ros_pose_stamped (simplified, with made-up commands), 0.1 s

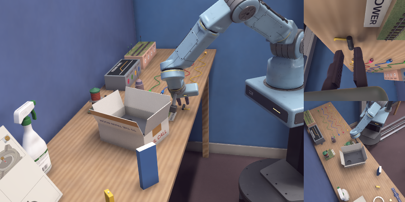R 506 -45 30, -28 -37 -88, 91 -39 -13, 19. Base. Camera 928 1112 642, -23 -87 -44, -95 29 -8
pose: {position: {x: 0.5058, y: -0.0451, z: 0.0300}, orientation: {x: 0.801, y: 0.548, z: -0.229, w: 0.076}}
gripper: {position: 0.0193}
base: {forward: 0.0000, left: 0.0000, turn_left: 0.000}

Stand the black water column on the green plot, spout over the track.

pose: {position: {x: 0.5059, y: -0.0466, z: 0.0247}, orientation: {x: 0.834, y: 0.482, z: -0.237, w: 0.125}}
base: {forward: -0.0001, left: 0.0000, turn_left: 0.000}
